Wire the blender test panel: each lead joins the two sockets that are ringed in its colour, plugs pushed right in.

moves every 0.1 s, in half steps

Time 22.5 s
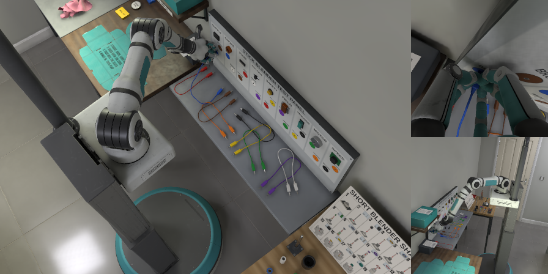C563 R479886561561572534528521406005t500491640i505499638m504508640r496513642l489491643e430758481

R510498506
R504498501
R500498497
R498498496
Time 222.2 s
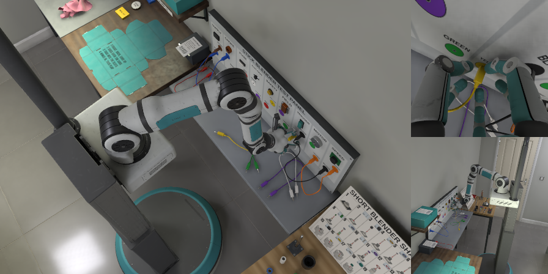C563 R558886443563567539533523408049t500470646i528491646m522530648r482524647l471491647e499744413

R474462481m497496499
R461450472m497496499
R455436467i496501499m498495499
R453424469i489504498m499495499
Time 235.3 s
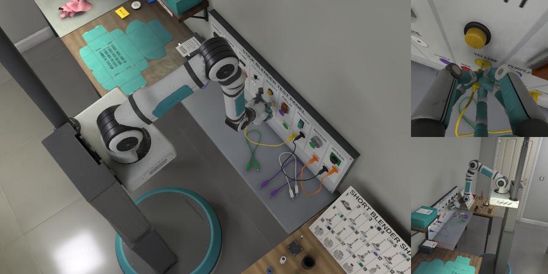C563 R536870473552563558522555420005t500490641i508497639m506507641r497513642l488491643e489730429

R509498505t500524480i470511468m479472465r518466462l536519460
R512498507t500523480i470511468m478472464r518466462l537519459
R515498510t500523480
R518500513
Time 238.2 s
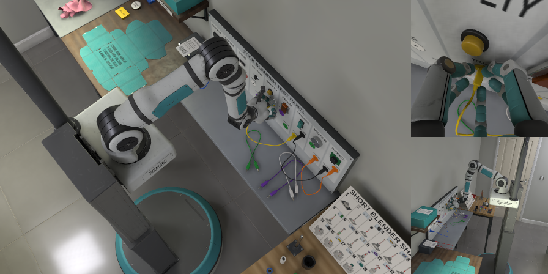C563 R538871474552563558522555420037t500473646i519494644m516521646r487524646l474490646e489731430

Rt500496501i512496504r494502501
Ri513496504
Ri514496504
R504496498i515495503m500501500l499500500
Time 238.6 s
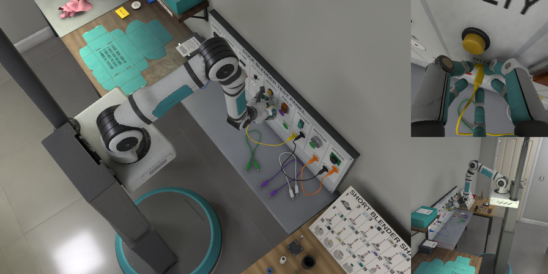C563 R537871474552563558522555420043t500471646i523493645m517523646r483525647l472490646e489731430

R503494497i515495504
R500490494i515495503
R495484488i513495503
R484474476i511496503
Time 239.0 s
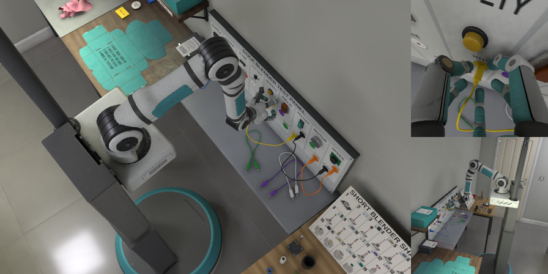C563 R536869472552563558522555420043t500471646i534489647m517524646r483525647l472490646e489729429

R473462464
R465458458497500497500i496501500
R464460459492500494500i491503498
R467468467485500490500i491503498
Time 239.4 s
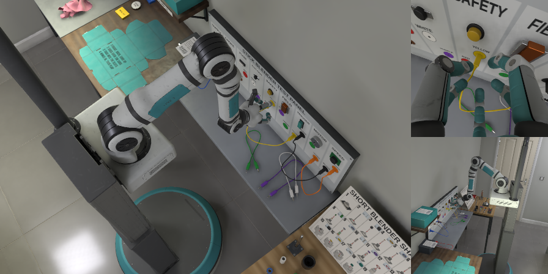C563 R530861465554563556523553418043t500471646i534489648m517524646r483525647l472490646e487720425

R476478479479500488500
R482488487474500484500i497501499
R485494490473498482500
R488498477476498485500
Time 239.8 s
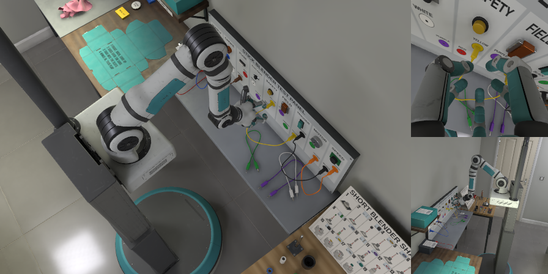C563 R526858460561566544529532410043t500471646i529490647m517524646r483525647l471490646e482716429

R494498458482498487500
R498500433488496493500
R504502412494494495500
R505504397498494499500
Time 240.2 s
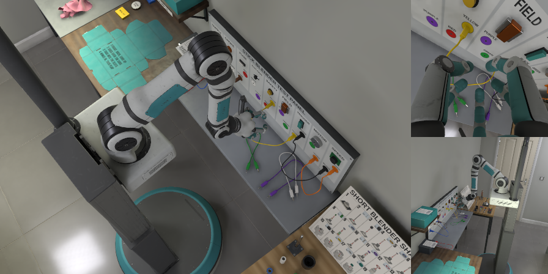C563 R526859445564566540534523409043t500471646i529491647m517524646r483525647l471490646e485716422

R505504395500494500500
R502512398500494500500
R496524405500496500500
R490542416500498500500
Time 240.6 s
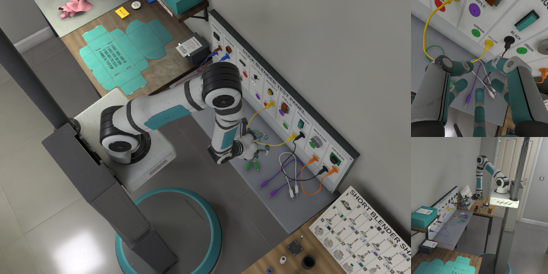C563 R526863424562566543537523410043t500471646i529491647m517524646r483525647l471490646e492719400

R485558427500498500500
R483574439
R482586453
R486592470
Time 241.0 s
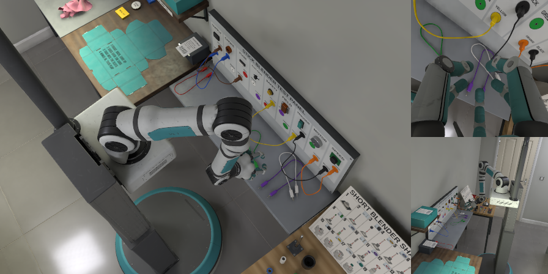C563 R523880412562566543538523411043t500471646i529491647m517524646r483525647l471490646e499736384

R491598482
R495600491
R495600496
R501588496499500502500
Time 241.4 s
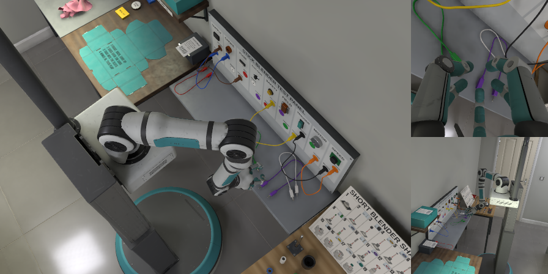C563 R522902410561566543538523411043t500471646i529491647m517524646r482525647l471490646e502758380

R508566491496500505500
R514536483495498506500
R518508479494498508500
R519490477492500509500
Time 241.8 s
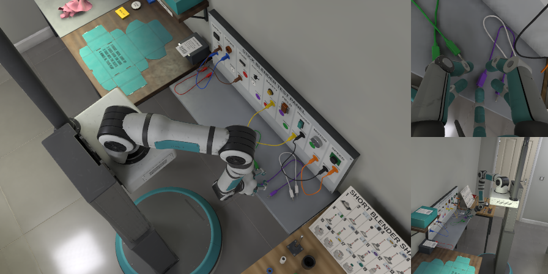C563 R526909407558570541538522410043t500471646i529491647m517524646r482525647l471490646e502765378

R517482480494500508500
R510486488496500507500
R502492494
hold
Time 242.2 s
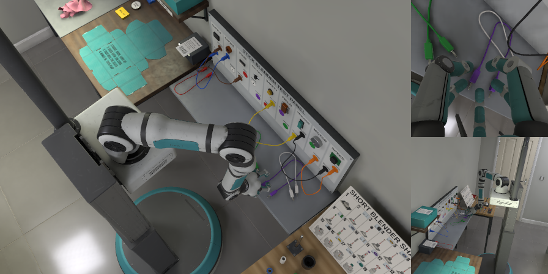C563 R528907404555574540537521410043t500471646i529491647m517524646r482525647l471490646e502759378

hold
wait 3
R497500503
hold
R499498502
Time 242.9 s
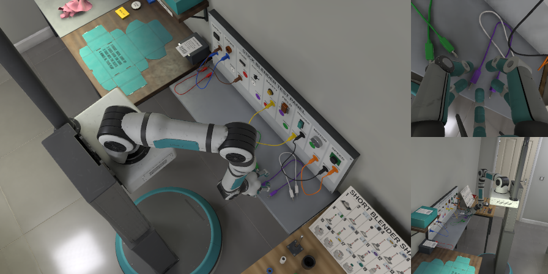C563 R528907405555574540537521410043t500471646i529491647m517524646r482525647l471490646e502759378

hold
hold
R504506501
R513512503
R519520505500498497500
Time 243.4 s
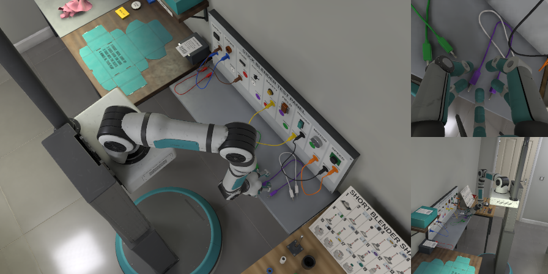C563 R529908405555574540537521410043t500471646i529491647m517524646r482525647l471490646e502761379

R522524505
R516524506
R510520503
R503518503
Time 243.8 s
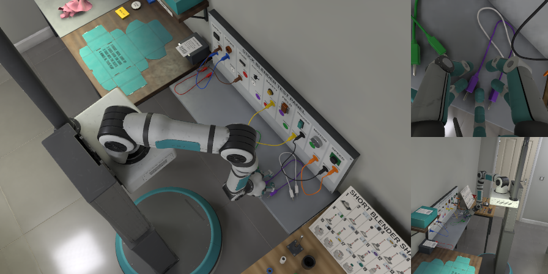C563 R533913406555573540538521410043t500471646i529491647m517524646r482525647l471490646e502766380

R502512501
R498506499
Rr499500500
hold
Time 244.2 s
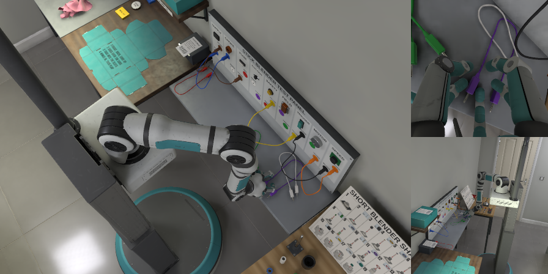C563 R534915406555573540538521410042t500471646i529491647m517524646r484523646l473490646e502768380

Rr498501501l498501501
Rt500501500i498501500m500499500r499500501l499502501
R497502500t500504500i495502500m498496500r501497501l502502501
R497506500t500508500i492503500m496494500r503494500l506503500
Rt500510501i490503500m494492501r503494501l508504501
Rt500504500i495502500m497497500l503502501
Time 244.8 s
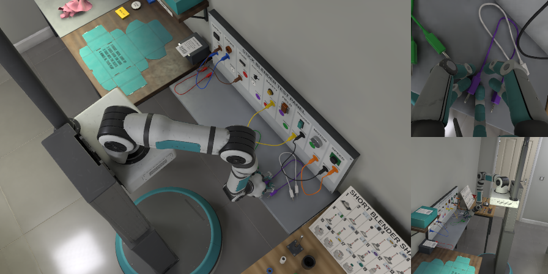C563 R533916406555573540538521410029t500478647i522493647m514519647r488519646l479492646e502769380

Rt500504500i495501500m497496500r501496501l503502501
Rt500503499i496501498m497496498r501496498l503502498
Rt500510495i486504492m491488492r507488492l513506492
Rt500516490i478507485m486481485r513480485l522509485
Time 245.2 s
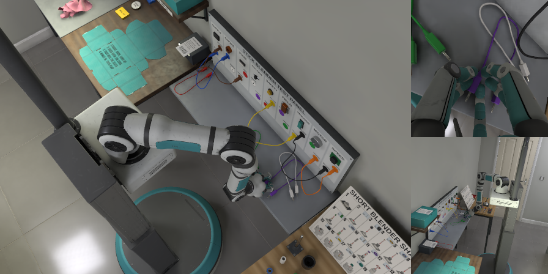C563 R533916406555573540538521410018t500484645i515495645m509513645r491516645l483492645e502769381

Rt500514491r511481486l520510486
Rr508482487l517511487
Rt500510493i486505489m491487489r508481486l518512486
Rt500508495i489504492m493490492r506484489l515511489
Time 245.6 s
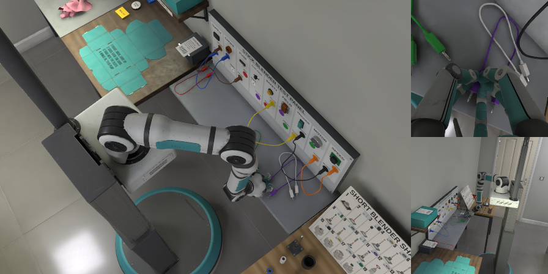C563 R534916406555573540538521410007t500489642i508497640m505508641r495513643l488491643e502769381

Rt500505497i493503495m495493495r504487492l511510492
Ri492503495l512510491
Rm495492494r504486492
R496490499
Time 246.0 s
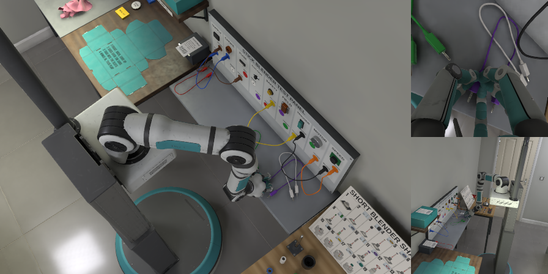C563 R534916406555573540538521410008t500489642i508497641m506508641r495514643l488491643e502769381

R494478498
R493464496501504498500
R491450495503508497500l512510492
R487436494502514494500m495493495r504486492l511510492
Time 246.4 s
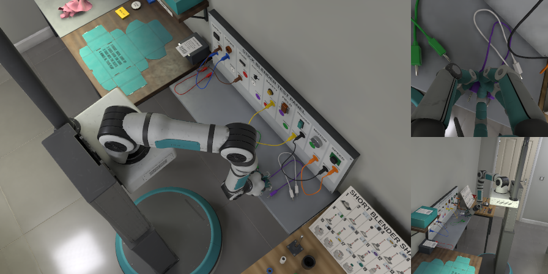C563 R533911406556573539536521409008t500489642i508497641m506508641r495514643l488491643e502763380

R482426493502522494500i492503495
R478420495504528493500t500506496i491503494m494492494r504485491l513510491
R478416495505532491500t500508495i489504492m493490492r506483489l515511489
R481416497505534491500t500510494i486505490m492488490r507481487l517512487
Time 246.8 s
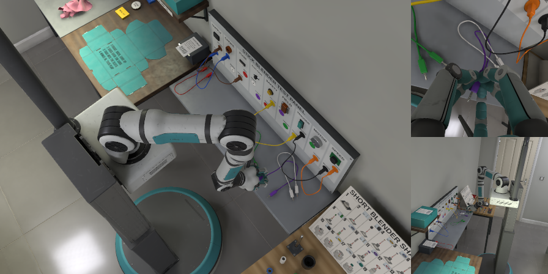C563 R529893404567568529518522404008t500489642i508497641m505508641r495514643l488491643e502749384

R486418498504536493500t500510493i485505489m491487489r508480486l518512486
R490420502501536496500i486505489
R493420505500536497500t500509494i487505491r507481487
R494420508500536497500m491488490l517512487
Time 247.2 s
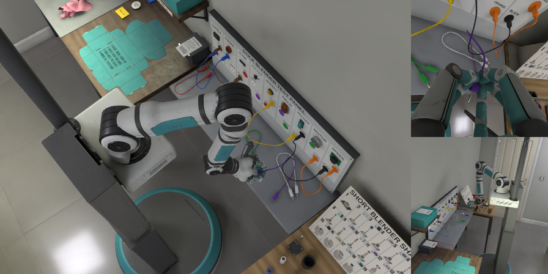C563 R527875404575566511493523403007t500490642i507497640m505508641r496513643l488491643e499734398

R494420508498536499500i487504490l517512486
R495422506500538500500
R498422506500538500500
R498420506499536502500
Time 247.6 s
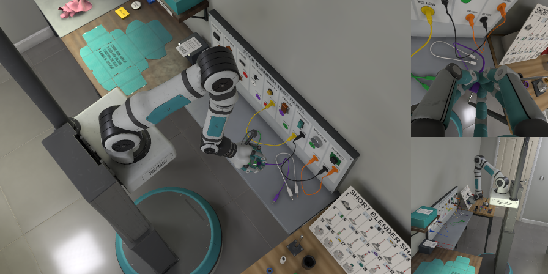C563 R526858404575565490467523408007t500490642i507497640m505508641r495514643l488491643e488716413

R498416506500534503500m491487489
R498412506502530507500
R500408506504528508500r507481486
R500402506502524507500i487505490l518513486
